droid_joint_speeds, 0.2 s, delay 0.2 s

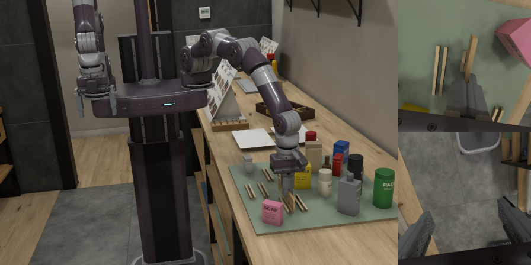R joints -5 -10 24 125 0 41 5, 308 -166 316, 0 0 -100, 0 100 0, 94. L joints 24 64 19 55 0 41 156, 529 400 71, 1 1 -100, 0 -100 -1, 5. Torso joints 858. Base. Camera 1661 44 705, -94 8 -34, 11 99 -7

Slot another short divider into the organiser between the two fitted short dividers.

[0.00, 0.00, 0.00, 0.00, 0.00, 0.00, 0.00, 0.00, 0.00, -0.02, 0.00, 0.01, 0.00, 0.00, 0.00, 1.00, 0.000, 0.000, 0.000, 0.00]
